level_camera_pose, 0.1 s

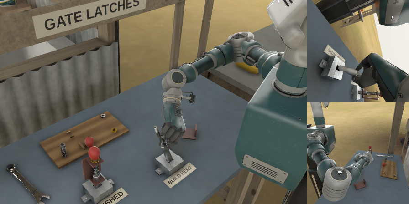R 73 736 715, -44 80 -40, 46 -17 -87, 7, tips 17 30 124, 16 60 125, 6 45 63, -10 43 56, -22 41 51. Base. Camera 837, 3 61 79, 100 -5 0
R518684429456580460546483413007t500500500i500500500m500500500r500500500l500500500 B500500500

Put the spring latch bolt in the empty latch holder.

R518684429450578462547487413000t502530488i505473487r500499500l501499501
